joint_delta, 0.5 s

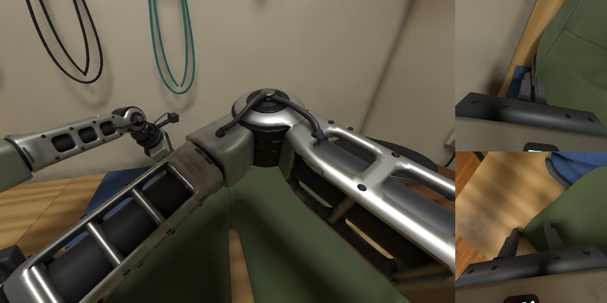R joints 104 -15 -101 108 -113 68 84, 275 193 797, 36 35 -87, 74 -67 4, 50. L joints 93 15 -93 54 -74 56 -48, 647 13 844, 33 -48 -81, -95 -19 -27, 4. Torso joints 245. Base. Head -14 29. Camera 128 -23 1146, 85 -22 -48, -25 -97 0

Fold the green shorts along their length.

R500508495502499497494477 L500500500500500500500501 B500500500
